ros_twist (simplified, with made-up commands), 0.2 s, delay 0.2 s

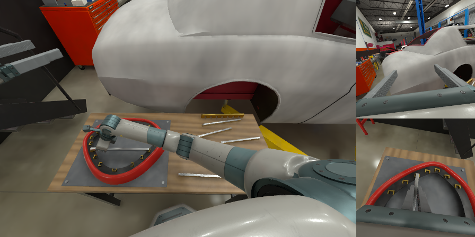R 574 275 64, 17 51 -84, 95 -31 0, 12. L 674 256 545, 73 -68 -7, -68 -73 -1, 128. Base. Camera 129 -20 732, 60 -19 -77, -30 -95 0

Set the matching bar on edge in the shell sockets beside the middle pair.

right_twist: {linear: {x: 0.000, y: 0.000, z: 0.000}, angular: {x: 0.00, y: 0.00, z: 0.00}}
right_gripper: {position: 0.000}
left_twist: {linear: {x: 0.000, y: 0.000, z: 0.000}, angular: {x: 0.00, y: 0.00, z: 0.00}}
left_gripper: {position: 0.128}
cmd_vel: {linear: {x: 0.000, y: 0.000}, angular: {z: 0.00}}
